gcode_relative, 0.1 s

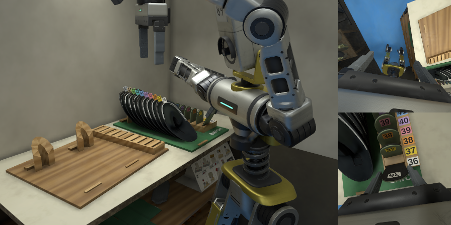R -153 -558 118, 26 -45 -86, -86 -50 0, 68. L 395 84 532, 0 0 -100, 0 -100 0, 110. Base. Camera 618 788 628, -34 -89 -31, -93 36 1

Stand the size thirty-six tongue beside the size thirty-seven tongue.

T1 G91 G1 X0.8 Y-1.8 Z0.3 A1.4 B0.8 C0.0 S57.9
